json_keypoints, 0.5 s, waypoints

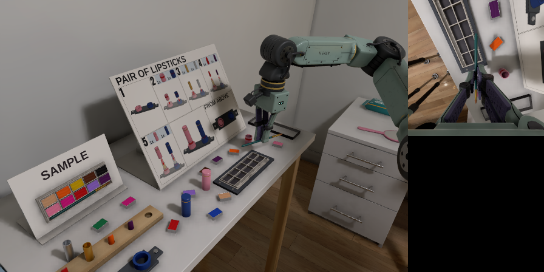R 619 42 69, 2 3 -100, 94 -34 1, 5. Base. Camera 273 775 529, 52 -68 -51, -78 -62 2
{"arm": {"points": [616.2, 39.0, 189.3, 607.0, 46.4, 69.2, 630.4, 38.0, 69.5]}, "base": [0.0, 0.0, 0.000]}

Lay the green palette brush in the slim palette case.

{"arm": {"points": [593.4, 132.6, 163.6, 582.0, 132.9, 43.6, 605.0, 132.6, 43.6]}, "base": [0.1, -0.4, 0.000]}
